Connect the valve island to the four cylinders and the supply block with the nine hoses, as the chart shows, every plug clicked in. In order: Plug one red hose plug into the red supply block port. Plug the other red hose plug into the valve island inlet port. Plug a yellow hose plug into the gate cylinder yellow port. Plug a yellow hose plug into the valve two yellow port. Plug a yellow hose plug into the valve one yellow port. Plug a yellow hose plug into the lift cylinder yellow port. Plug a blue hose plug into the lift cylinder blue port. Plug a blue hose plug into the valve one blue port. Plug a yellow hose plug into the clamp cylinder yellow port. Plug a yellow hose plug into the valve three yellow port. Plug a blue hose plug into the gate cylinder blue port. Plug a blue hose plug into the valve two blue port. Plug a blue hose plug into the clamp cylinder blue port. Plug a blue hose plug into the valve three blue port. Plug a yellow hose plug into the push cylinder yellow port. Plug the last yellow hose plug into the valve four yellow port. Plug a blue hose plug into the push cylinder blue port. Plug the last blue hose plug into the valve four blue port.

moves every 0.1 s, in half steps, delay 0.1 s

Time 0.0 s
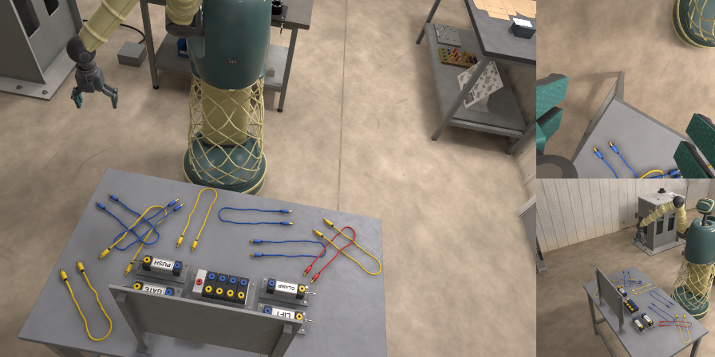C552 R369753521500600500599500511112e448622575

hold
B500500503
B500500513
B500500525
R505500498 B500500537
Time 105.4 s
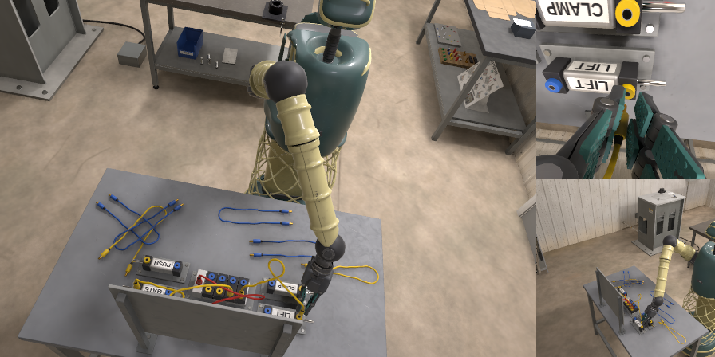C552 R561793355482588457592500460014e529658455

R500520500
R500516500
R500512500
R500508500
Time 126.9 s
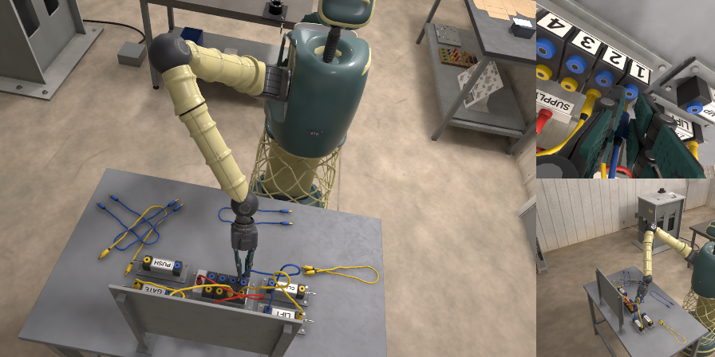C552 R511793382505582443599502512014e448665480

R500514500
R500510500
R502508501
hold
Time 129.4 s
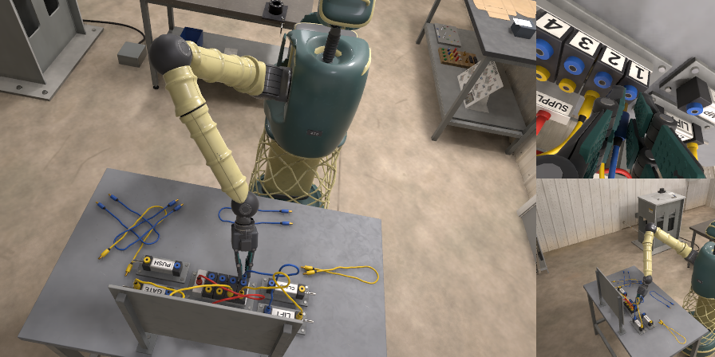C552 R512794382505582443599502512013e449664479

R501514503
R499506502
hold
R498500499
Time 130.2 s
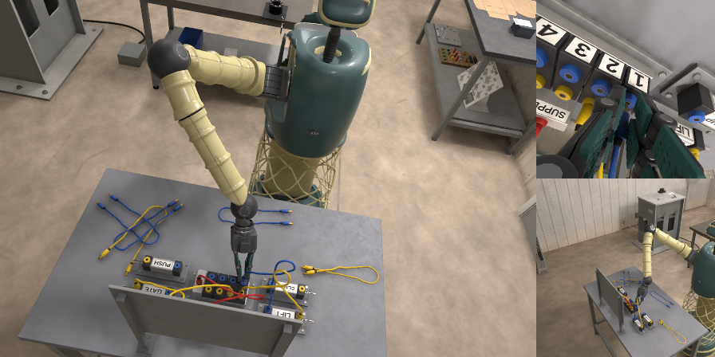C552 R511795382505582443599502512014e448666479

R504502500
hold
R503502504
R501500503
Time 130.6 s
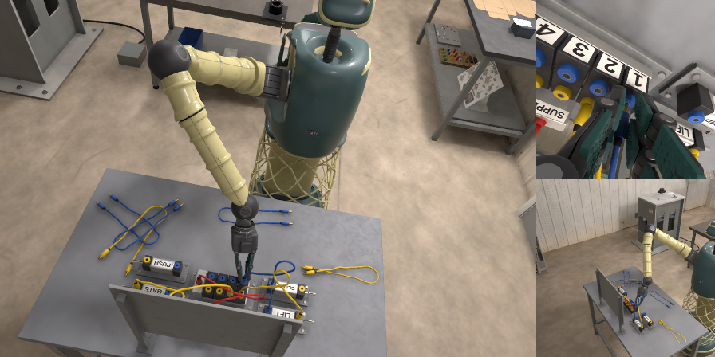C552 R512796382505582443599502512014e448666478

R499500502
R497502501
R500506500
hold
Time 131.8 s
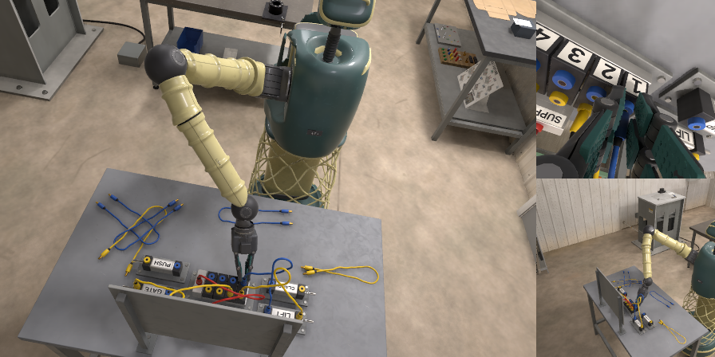C552 R512799382505581442599502512014e445671477

R501518498
R500510500
R501504498
R500500500
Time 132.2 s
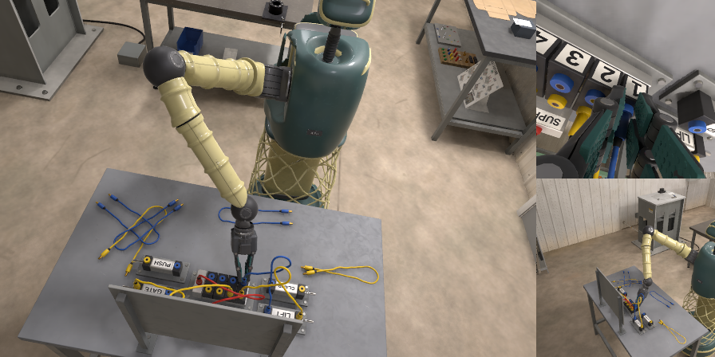C552 R512799382505581442599502512014e446671477

R500498500
hold
R500498500
hold
hold
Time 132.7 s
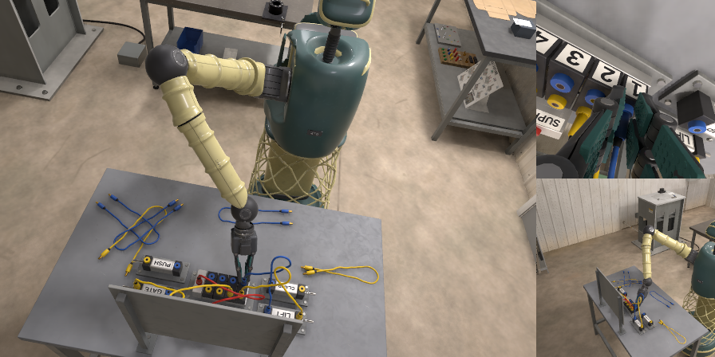C552 R512799382505582443599502512014e447669477

R500498500500500500512
hold
hold
hold
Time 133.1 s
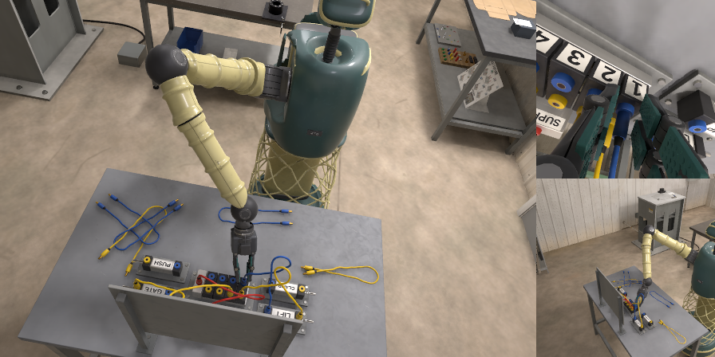C552 R512799382505582443599502512026e447669477

R500484509
R498458521
R516446535506508501500
R550452539518524500500
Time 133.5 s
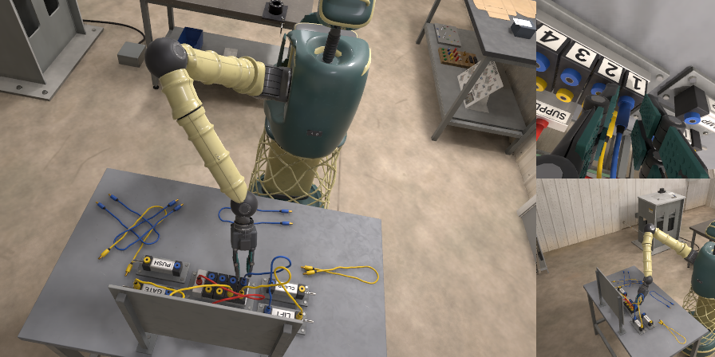C552 R512792386504583444600501510026e449663482

R583474531527538500500
R607504518535548497500
R616524514538554495500e619502419
R618530510540556491500e593530417
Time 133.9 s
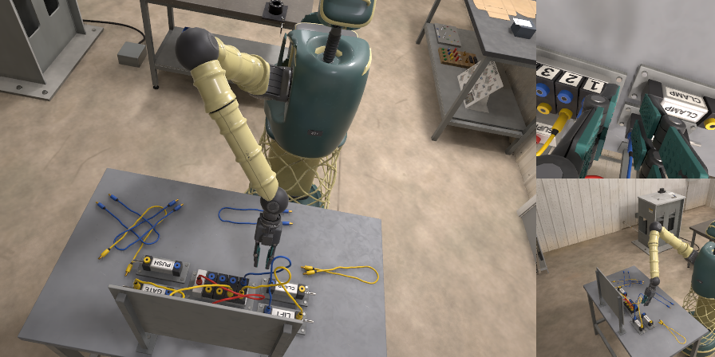C552 R530790391492592462598501481026e468653475

R620528511539554486500e569546425
R622522512537554480500e551552434
R621518514534554477500e539556441
R617516512530556475500e528556449
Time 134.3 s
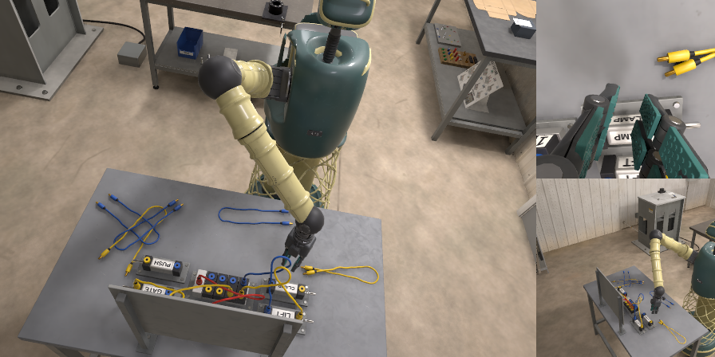C552 R555795394494600493582501443026e485662459

R614516513528556471500e518556455
R614516515523554467500e505554462
R611516516520554465500e497550470
R607516514517556462500e496548473
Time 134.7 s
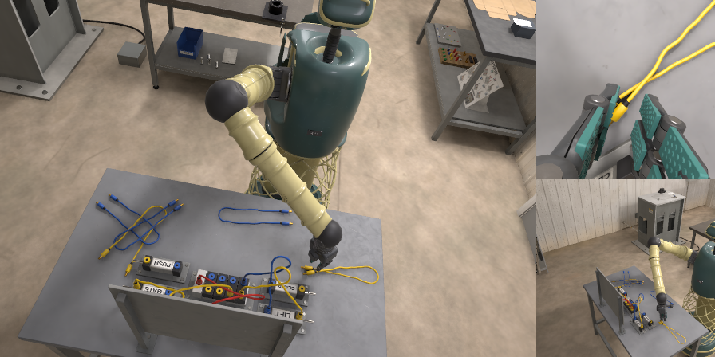C552 R583799397519598511547501412026e491675448

R598516514514552464517e492540480
R585514514509544469500
R566510511505536473500
R548506506502526479500
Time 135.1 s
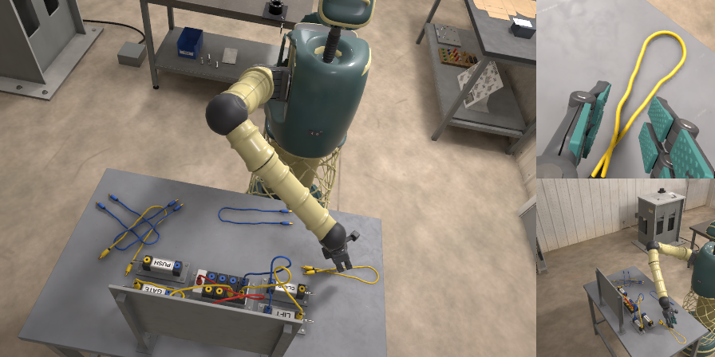C552 R602802400544590507516500401043e492681444

R530506504500516487500
R513504500501508494500
hold
hold
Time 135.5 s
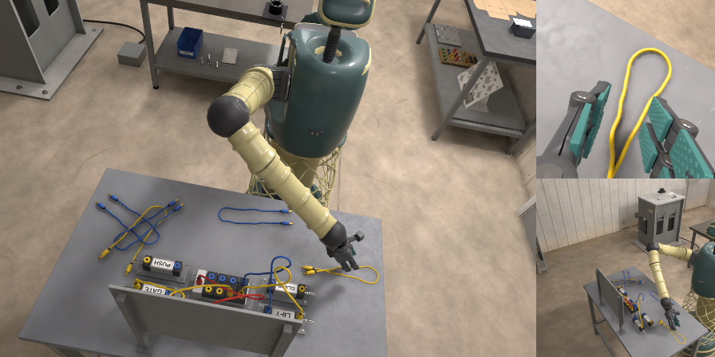C552 R606803400549587505508501400043e492682444

hold
hold
R501508503498506499475
R501516503498512499500
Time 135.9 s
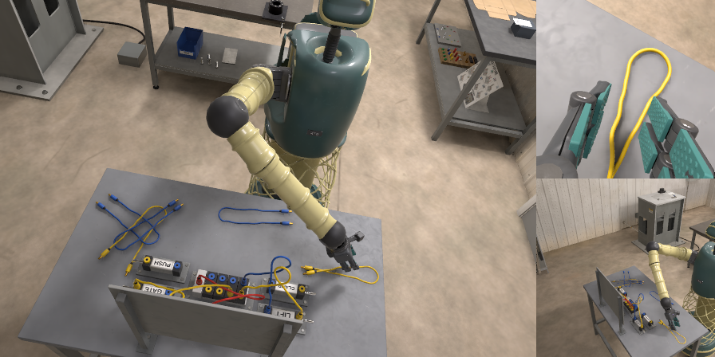C552 R606804400550587503506500400042e493681444

R501518503500514500500
R502516501500514500500
R499516502498512499500
R499516502498510499500
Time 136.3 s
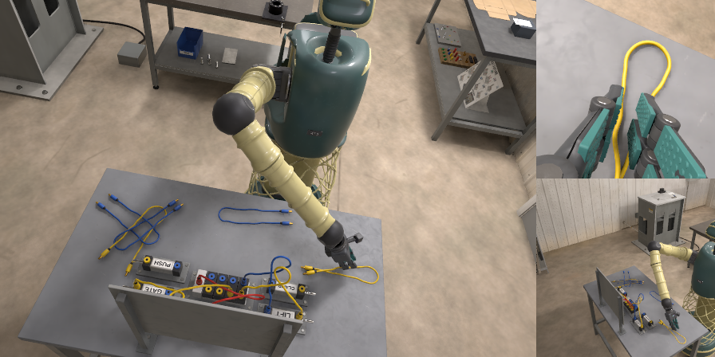C552 R606807400550587498497500400018e496679444

R499522502500506500500
R502528501
R502526501e503518490
R500518500
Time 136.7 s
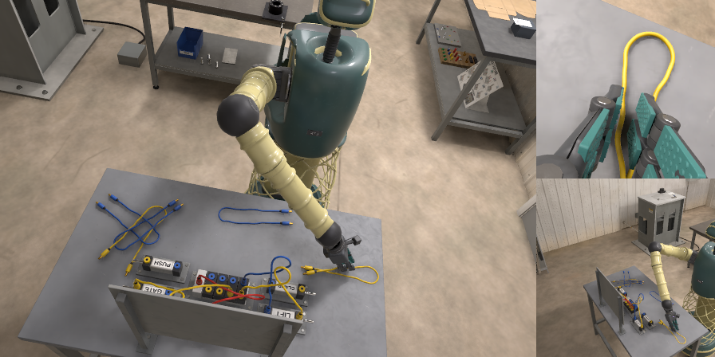C552 R606813401550586497494500400018e499680443

R500508500
R500504500
hold
R500500500500502500483
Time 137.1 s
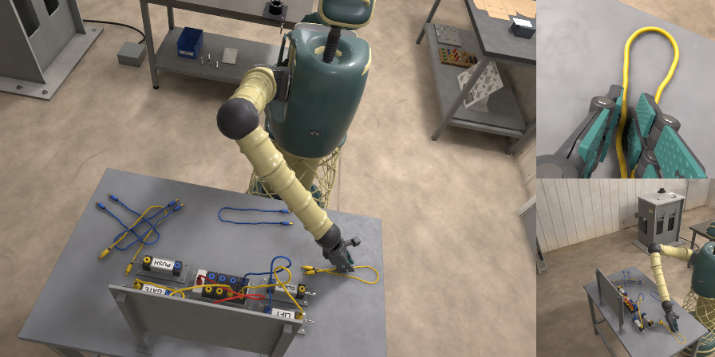C552 R606814401550586496494500400018e499681442

hold
R501500503500500500500
R500500500
hold
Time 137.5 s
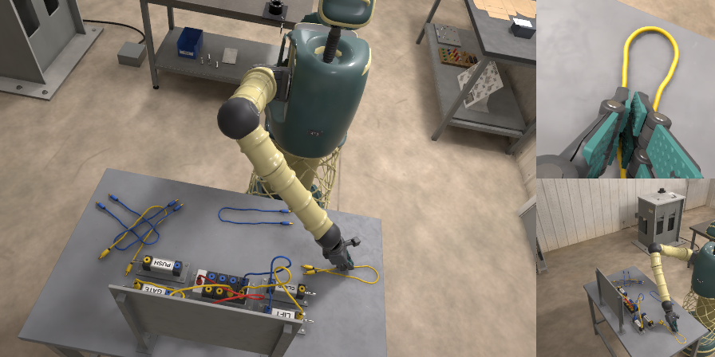C552 R606814401550586496493500400005e499681442

hold
hold
R502478501
R499452502
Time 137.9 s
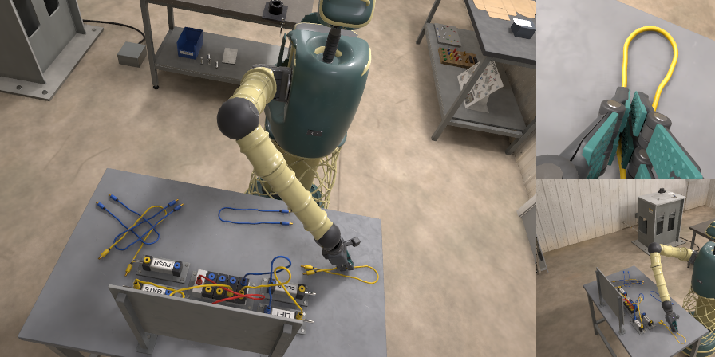C552 R606813400550586496493500400005e499680443

R497430501
R496418498500502500500e476456530
R495410497500508500500e479448537
R493412501500512500500
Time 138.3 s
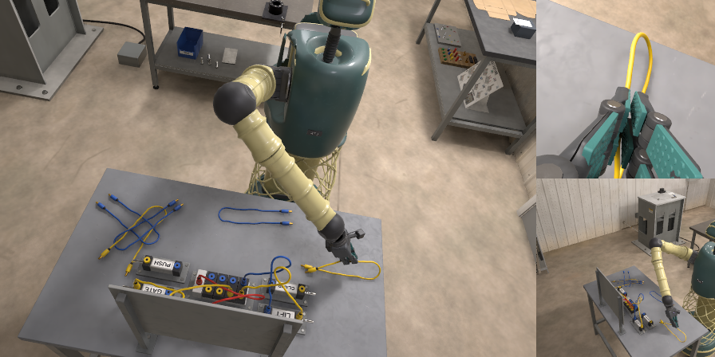C552 R605795400550586494490499401005e495669450

R493432528502516501500
R497462550502518501500
R500516545500520500500
R501564525500520500500
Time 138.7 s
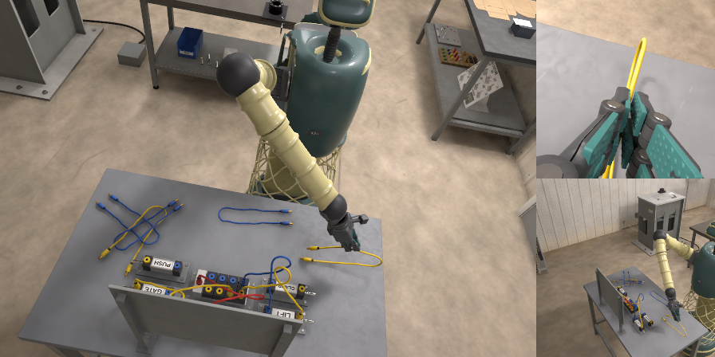C552 R604788408549586488477499403005e501655459

R500590504500518500500
R499592493500516500500
R500578496500510500500
R501564498500506500500
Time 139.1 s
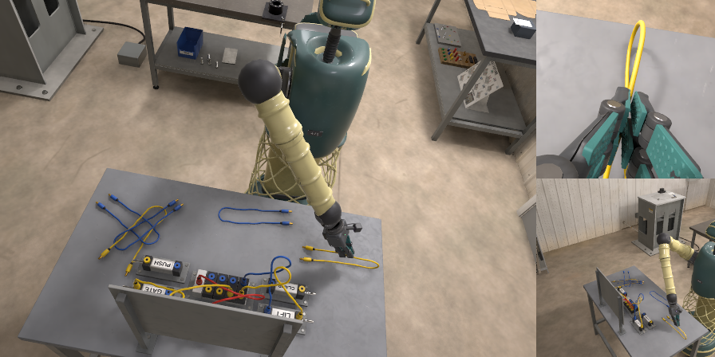C552 R604807408548586483466500406005e514660453

R499548497
R500534500
R502514501
R502508501
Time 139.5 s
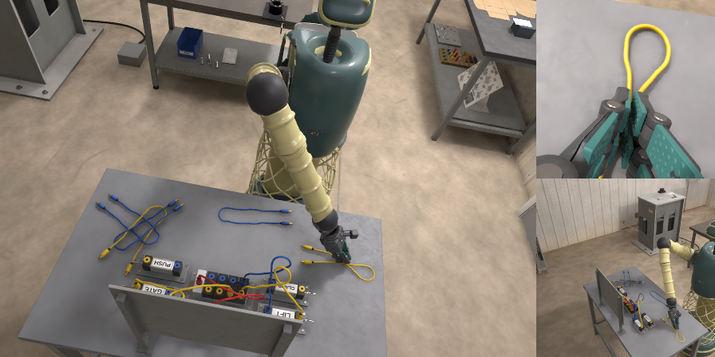C552 R603813408547586482465500406005e517664450

hold
hold
hold
R503506499500500500523
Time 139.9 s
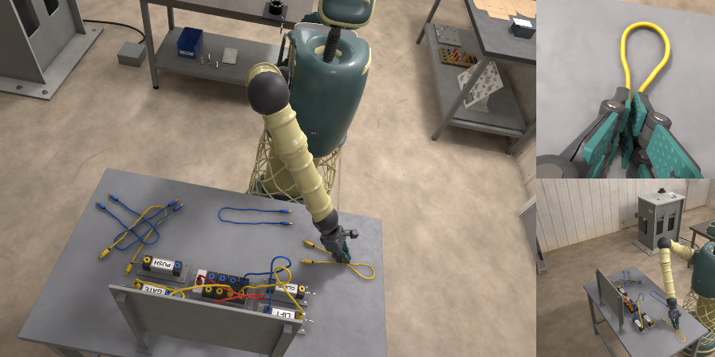C552 R604813408547586482465499406005e518664450

R501506498
hold
hold
R500506500
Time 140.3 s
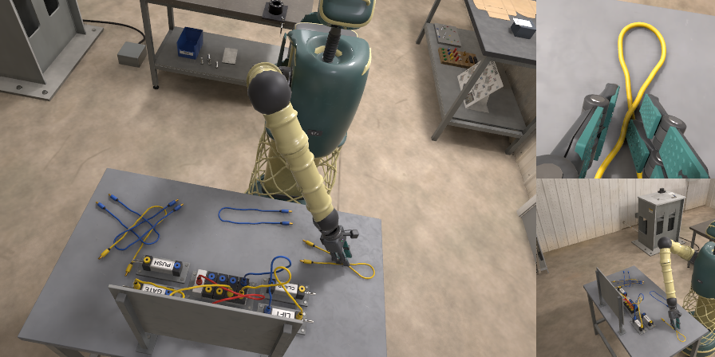C552 R604813407547586481464499407026e519663450

R501494503
R499478502
R500456500
R500442500501500498514
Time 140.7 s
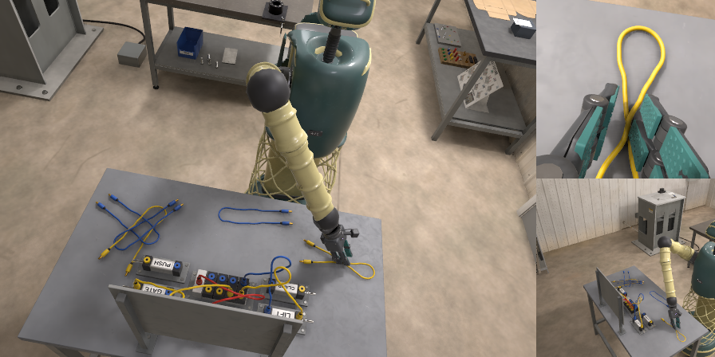C552 R603810407547586481464499407027e518662451

R502446501
R500456500
R500476500
hold
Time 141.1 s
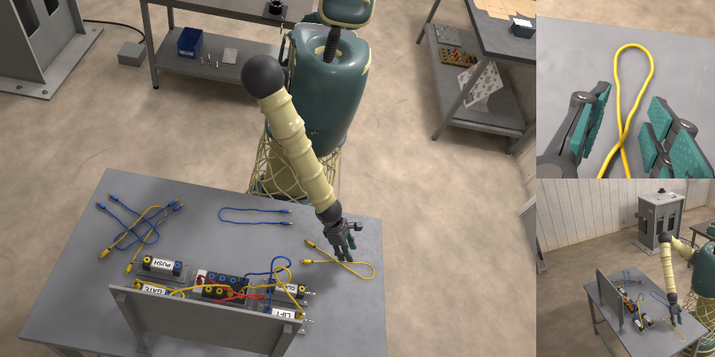C552 R603799408547586482464500407042e513655457

hold
hold
hold
R496498504499484497500
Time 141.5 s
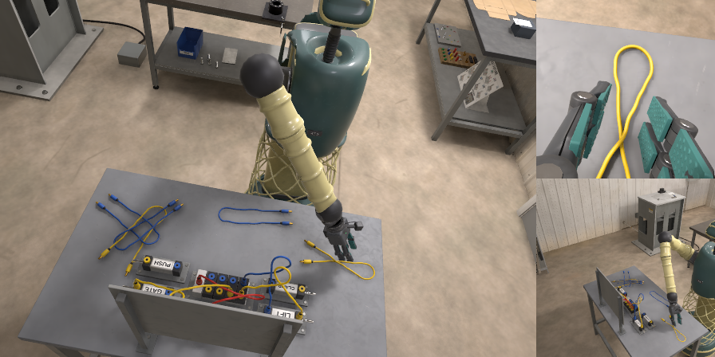C552 R603799408548586482464500407042e513655457

R489500508498466495500
R482502509497452492500
R481502511499442488500e354616465
R480500512500436487500e357636468
